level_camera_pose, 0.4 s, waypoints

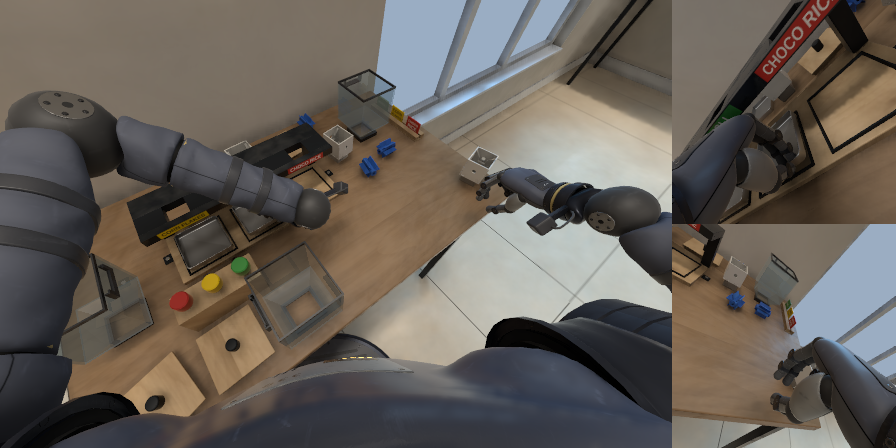R 349 459 343, -8 97 24, -31 -26 91, 16, tips 15 31 124, 24 63 125, 7 62 125, -10 40 66, -22 39 59. L -150 533 352, -26 96 4, 62 20 -76, 0, tips 15 -40 123, 24 -52 124, 7 -53 125, -10 -41 57, -20 -38 54. Base. Camera 1311, 0 85 52, 100 0 0
R587615336492597524469474591016t500500500i500500500m500500500r500500500l500500500 L463633338474596504562520424000t500500500i500500500m500500500r500500500l500500500 B500500500

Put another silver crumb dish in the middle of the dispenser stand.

Rl500501500 L462634338474596504562520424000t505466480i494517491m497518489l501500500
